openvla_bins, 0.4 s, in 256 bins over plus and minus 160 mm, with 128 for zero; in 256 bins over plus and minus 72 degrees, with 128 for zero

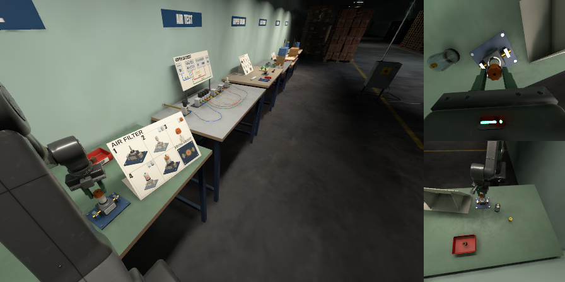R -463 209 655, 0 81 59, 82 -34 46, 35. Base. Camera 677, 0 -81 -58

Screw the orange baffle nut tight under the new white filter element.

128 128 129 128 128 128 51 128 128 128
